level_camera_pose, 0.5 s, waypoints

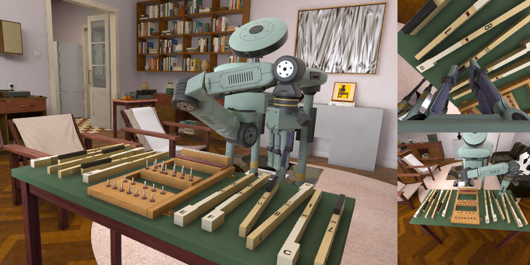R 231 211 754, 0 100 1, -92 0 -39, 24. Base. Camera 1229, 1 18 98, 100 -4 0
R558553438500600501408500461024 B500500500

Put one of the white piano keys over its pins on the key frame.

R573567424500600500410500543024
